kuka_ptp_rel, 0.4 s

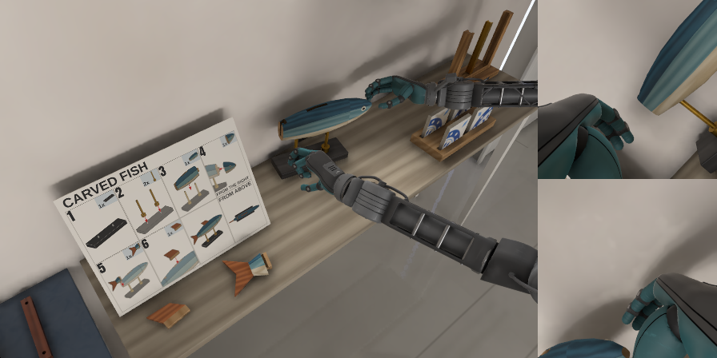R joints -9 16 -28 99 -56 -6 147, 502 -34 967, 46 86 -22, 88 -47 3, 51, tips 15 14 124, 21 79 126, 4 80 125, -13 80 121. L joints -18 17 2 103 -120 8 120, 525 309 935, 69 7 -72, -70 31 -64, 53, tips 15 -13 124, 23 -80 125, 6 -81 125, -10 -40 66. Torso joints 505. Base. Camera 157 923 1716, 40 -53 -75, -80 -61 0

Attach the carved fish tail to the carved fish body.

R: PTP_REL {A1 0.03, A2 0.28, A3 -0.07, A4 0.14, A5 0.15, A6 -0.12, A7 0.06}
R: GRIP(50.4)
L: PTP_REL {A1 4.05, A2 -2.34, A3 8.89, A4 1.21, A5 -17.98, A6 21.48, A7 14.34}
L: GRIP(53.5)
